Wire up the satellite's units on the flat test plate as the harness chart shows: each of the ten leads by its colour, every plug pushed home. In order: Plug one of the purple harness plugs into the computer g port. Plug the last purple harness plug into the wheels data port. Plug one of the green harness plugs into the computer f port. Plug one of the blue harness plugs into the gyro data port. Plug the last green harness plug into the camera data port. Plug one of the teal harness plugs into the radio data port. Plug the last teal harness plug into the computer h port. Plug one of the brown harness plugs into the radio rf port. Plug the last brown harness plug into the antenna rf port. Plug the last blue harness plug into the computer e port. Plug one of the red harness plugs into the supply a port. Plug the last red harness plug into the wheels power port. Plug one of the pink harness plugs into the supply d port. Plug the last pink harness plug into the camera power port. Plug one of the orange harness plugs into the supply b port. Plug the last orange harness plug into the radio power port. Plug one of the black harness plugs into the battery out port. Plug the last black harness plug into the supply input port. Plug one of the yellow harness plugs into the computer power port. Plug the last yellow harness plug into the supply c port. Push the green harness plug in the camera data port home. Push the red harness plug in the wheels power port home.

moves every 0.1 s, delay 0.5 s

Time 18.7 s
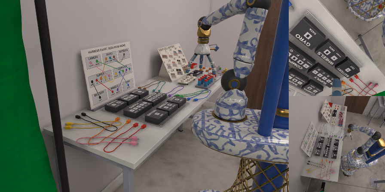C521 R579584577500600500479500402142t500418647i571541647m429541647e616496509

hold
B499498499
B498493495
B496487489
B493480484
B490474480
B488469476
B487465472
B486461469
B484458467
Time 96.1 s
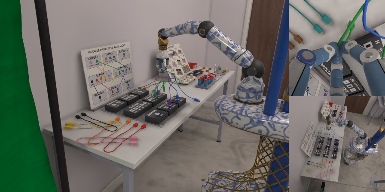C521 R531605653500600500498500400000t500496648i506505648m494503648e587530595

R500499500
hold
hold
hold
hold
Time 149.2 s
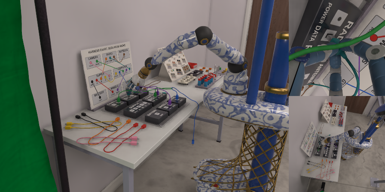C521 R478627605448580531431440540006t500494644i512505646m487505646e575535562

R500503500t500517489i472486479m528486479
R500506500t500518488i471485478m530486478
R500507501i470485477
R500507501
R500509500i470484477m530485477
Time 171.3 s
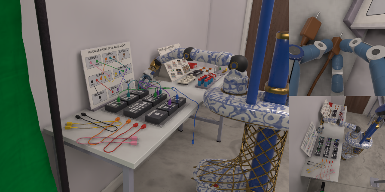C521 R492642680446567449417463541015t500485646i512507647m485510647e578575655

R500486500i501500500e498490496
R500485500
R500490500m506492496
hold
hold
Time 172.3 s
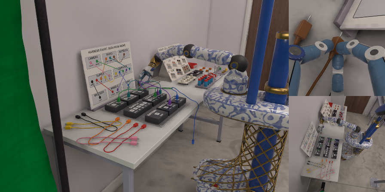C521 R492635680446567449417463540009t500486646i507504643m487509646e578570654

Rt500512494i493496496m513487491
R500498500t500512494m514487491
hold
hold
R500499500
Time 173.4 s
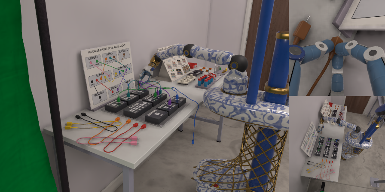C521 R492635680446567449417463540007t500486646i505503642m487509647e578569653

R516467489505498501500t500515492i493496496m517484488
R510461488510496502500t499517491i492495494m518483486
R503458486515494502500t499518490i491494493m519483485
R497458480519492503500
R493460473522490503500t499517490i491495494m519482485e504457458
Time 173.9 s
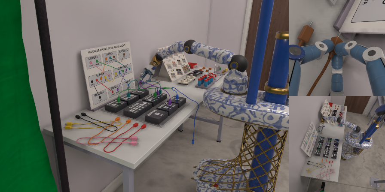C521 R496631679445567449417462541007t500486646i505502643m487508647e579560652

R490466468523489503500
R489474464524489502500
R488481463524489501500
R488486461524489501500t499518490i492495495
R488492460523489500500
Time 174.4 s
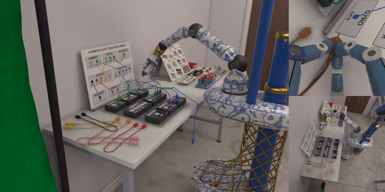C521 R500613673445573459416453528006t500486646i504502643m487508646e583533639

R488496460523488498500
R487499460524488497500t499518490i493496496
R487502459524488497500
R487505458523489497500e495502455
R487510458523489496500e491508452
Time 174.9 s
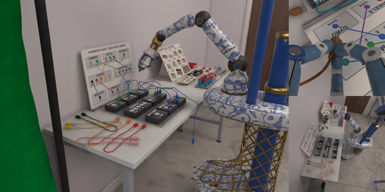C521 R495599655447583482418445488006t500486646i504502642m487508646e587516616

R487518458523489495500e487515449
R488525460522489494500
R490532467520490494500t499518489i494496496m519481484
R492537476517492495500t499518489
R496536486513494496500t499518489
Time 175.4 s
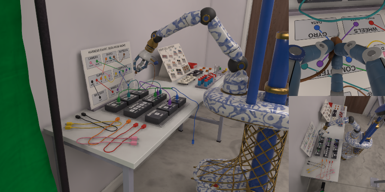C521 R488598634451587508424461448006t500487646i504502643m487508646e587512595

R498532494509496497500t499518490i495497497
R500526498505498498500t500511495i493497496m515491491
R500519499
R501511500
Rt500512494m515490491
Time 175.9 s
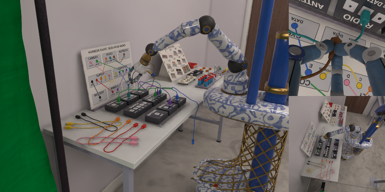C521 R482613613455583533436496423006t500487646i504502643m487508646e579524571

hold
hold
hold
hold
hold
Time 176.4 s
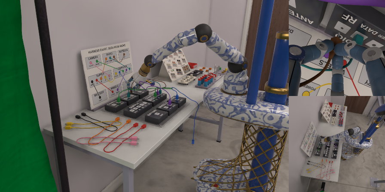C521 R482625612456581539440505420006t500486646i504502643m487509646e575532565

hold
R500500501498500498500
R500501501497499497500
R499501500496499497500
R500501499496499497500
R500501500497499498500
R500502500
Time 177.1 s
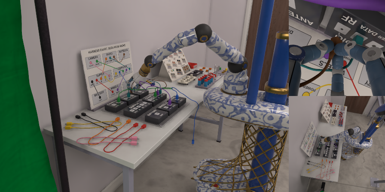C521 R482625612456581539440505421006t500486646i504502643m487509646e575532565

R500503500
R500504500
R500504500
R500503500
hold
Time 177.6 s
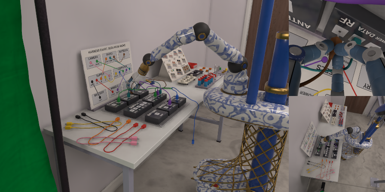C521 R482626612459585533441503419006t500486646i504502643m487509646e574531571

Rt500514493i491495494m517488489
Rt500515492i489494492m519487487
Rt500517491i487493491m521486486
R500501500t500520489i484491488m525484483
R500503500t500523486i481489484m528482478
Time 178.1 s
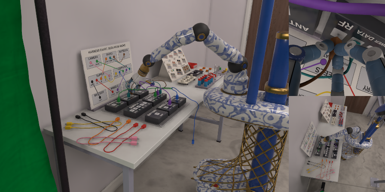C521 R482628612459585533441503419006t500486646i504502643m487509646e573531571

R500506501i480489483m529481477
R500508501t500523486i480488483
R499508501
R499509501
R499510501
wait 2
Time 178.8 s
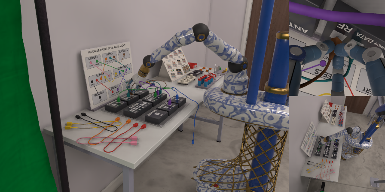C521 R482629612459585533441503419005t500488646i503502642m488509646e573532571

hold
R500504500t500522487i482489485m528481478
R500502500t500511493i492495493m518487487
R500501500t500490499i514507502m496500497
R500501500t500475501i530517505m479509500
R500500500t500474502i533519506m476511501
R500498500t500481501i522513503m476512501
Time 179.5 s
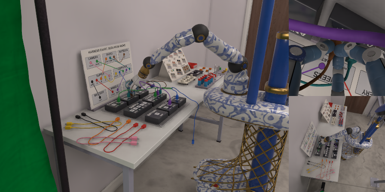C521 R482631612459585533441503419005t500488646i503502642m488510646e572533571

R500498500t500493500i513507501m482509500
R500498500i512506501m488506499
R500495500i512505501
R500492500i511505502m497502500
R500488499i508503501m501501500
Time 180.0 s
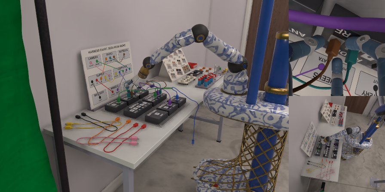C521 R482631612459585533441503419044t500467647i523514645m474515646e572533571

R500483500i501500501m503500501
R500480501497500496500i496498500m504499501e503493507
R499477501493500491500i495498500m504498501
R498472501490500488500m504498500
R499466502488500486500m504498500
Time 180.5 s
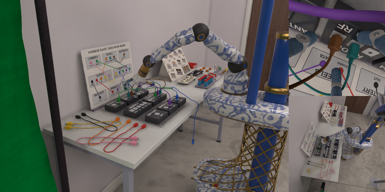C521 R482628612460585533441503419072t500460647i537521646m457524646e573531571

R499464502487500484500m503498500
R499466502487500484500i499499500
R499471502489500486500
R500475503491499489500
R504483510494497495500
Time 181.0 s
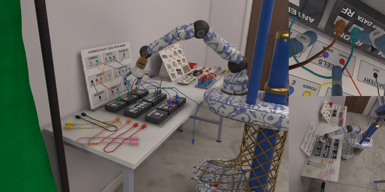C521 R482619611467590527441503419068t500460647i536521647m462522647e574528578

R507490520497495501500
R510494530499491505500
R513498537500487508500
R515500541500483511500
R516500542501481512500e525472517
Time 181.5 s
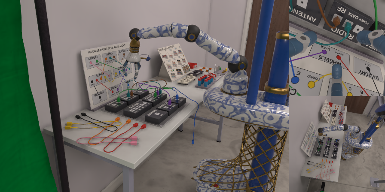C521 R482600611494600506442501419064t500460647i535520647m465520647e566536593

R515505541503480513500
R513512538504480514500
R512521534504480514500
R511529528505481514500
R508535521505483513500
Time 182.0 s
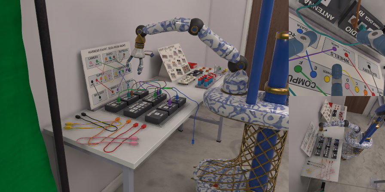C521 R487598628483598501460494409064t500460647i535520647m465520647e574525601

R506538514506484512500
R504537509505487510500
R502534505504491508500
R501527502503495506500e505512530
R500521500501497503500e505511525
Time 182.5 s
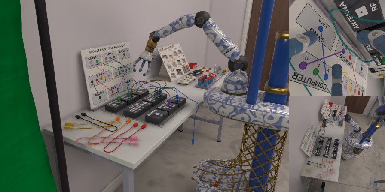C521 R493606647459591496498495400064t500460647i535520647m465520647e585517614

R500511500
R499503500500500501500
hold
hold
R499507500
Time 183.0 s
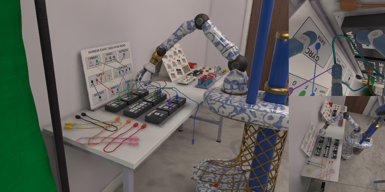C521 R495624651446584494518505402064t500460647i535520647m465520647e588521631

R497513500e498510510
R496515500e498512513
R497515500e497512512
R498513500e498510509
R499510500e499508507
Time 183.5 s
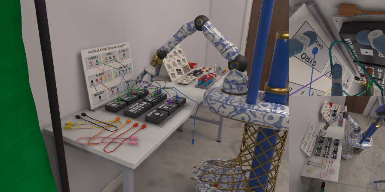C521 R495627651445583493519505402064t500460647i535520647m465520647e588523634

R500507500
R500504501
R497502504
R495501508
R498501514e503508511
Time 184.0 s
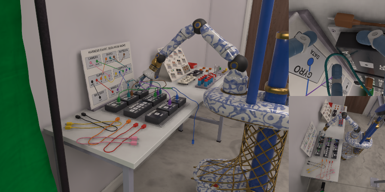C521 R493635651445583493519505402064t500460647i535520647m465520647e587529639

R502501519e506508515
R504501521e506506513
R504501520
R504501520
R504500520
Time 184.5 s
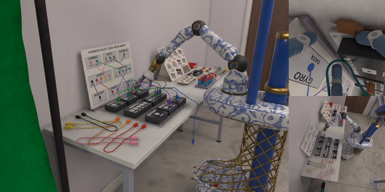C521 R492637653445583493520505402063t500460647i534520647m465520647e586531641

R504501517e507507511
R503501513
R501499506
R499496500
R500491498
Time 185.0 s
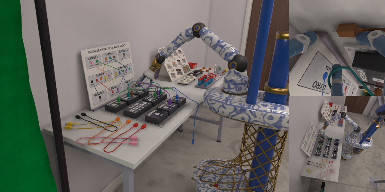C521 R493637664445583493520505402064t500460647i534520647m465520647e589535648

R500487499
R500482500
R500480500
R500486500
R500495500
